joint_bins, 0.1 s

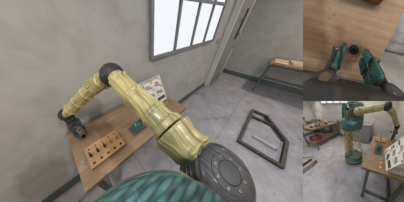R joints 103 2 41 73 -55 -51 53, 843 68 868, -1 0 -100, 3 100 0, 46. Torso joints 749. Base. Camera 115 -56 1607, 57 -51 -64, -66 -75 0

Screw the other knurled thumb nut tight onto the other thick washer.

128 128 128 128 128 128 128 104 128 128 128 128
